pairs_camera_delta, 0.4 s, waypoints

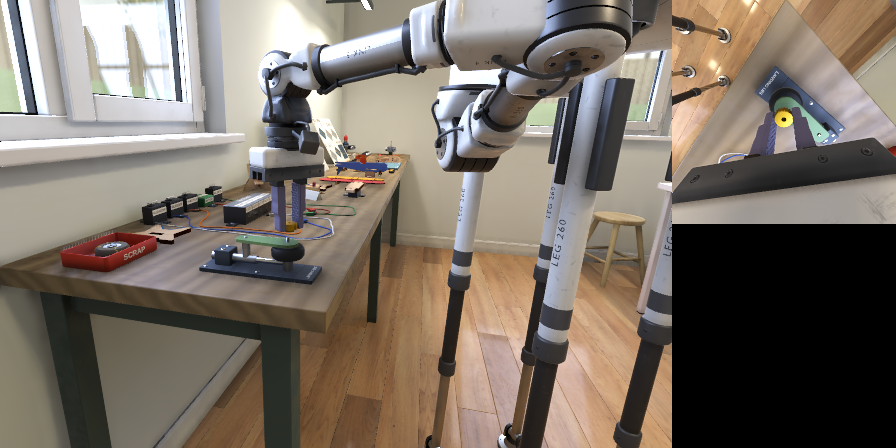R -77 -3 617, -2 96 26, -76 16 -63, 23. Base. Camera 252, 2 -96 -26

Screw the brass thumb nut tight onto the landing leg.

position x=-3 y=+4 z=-2 rotation rx=+0.0 ry=-0.5 rz=-0.1 grip=-23 | base forward=+0 left=+0 turn_left=+0.0
